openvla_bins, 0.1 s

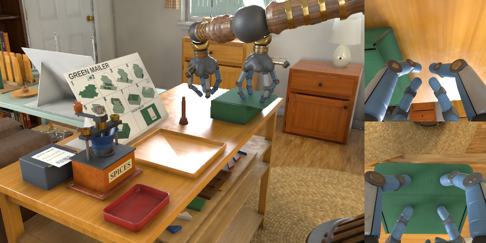R 312 -112 1468, -2 93 37, -97 8 -24, 90, tips 0 -55 179, 55 1 179, 0 55 179, -55 0 179. L 107 -132 1556, 14 80 58, -98 21 -5, 30, tips 0 25 178, 25 1 179, 0 -25 179, -24 0 178. Base. Camera 537, 0 -93 -37

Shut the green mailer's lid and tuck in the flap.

128 128 128 128 128 128 117 128 128 128 128 128 128 128 128 128 128 128 128 132 132 136 128 128 128 39 128 128 128 128 128 128 128 128 128 128 128 128 128 128 128
